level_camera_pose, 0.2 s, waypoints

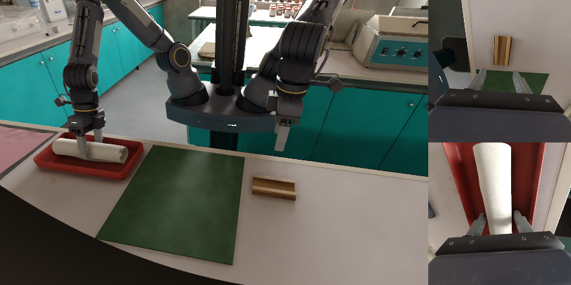R -374 483 575, -4 97 -26, 16 26 95, 64. L 170 340 466, 0 100 0, -20 0 -98, 61. Base. Camera 1365, 2 61 79, 100 -3 0
R406621394496597474516526595064 L543585366500600500480500402061 B500500500

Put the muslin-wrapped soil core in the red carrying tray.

R406606398496596474516526595069 L542585367500600500481500402061
